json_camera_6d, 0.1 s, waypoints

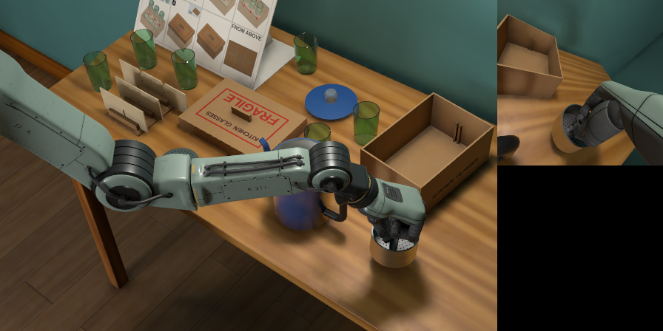R 277 130 1509, 9 68 73, 99 -12 -1, 0, tips 18 43 148, 22 71 150, 8 52 82, -14 49 73. Base. Camera 1295, -9 -68 -73
{"arm": {"position": [0.277, 0.130, 1.509], "rotation": [-0.079, -0.724, 0.685, 0.993, -0.120, -0.012], "gripper": 0.000, "thumb": [0.018, 0.043, 0.148], "index": [0.022, 0.071, 0.150], "middle": [0.008, 0.052, 0.082], "ring": [-0.014, 0.049, 0.073]}, "base": [0.000, 0.000, 0.000]}

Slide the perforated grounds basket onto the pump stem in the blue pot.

{"arm": {"position": [0.272, 0.096, 1.474], "rotation": [-0.079, -0.724, 0.685, 0.993, -0.117, -0.009], "gripper": 0.000, "thumb": [0.023, 0.059, 0.143], "index": [0.024, 0.055, 0.145], "middle": [0.008, 0.052, 0.078], "ring": [-0.014, 0.050, 0.070]}, "base": [0.000, 0.000, 0.000]}
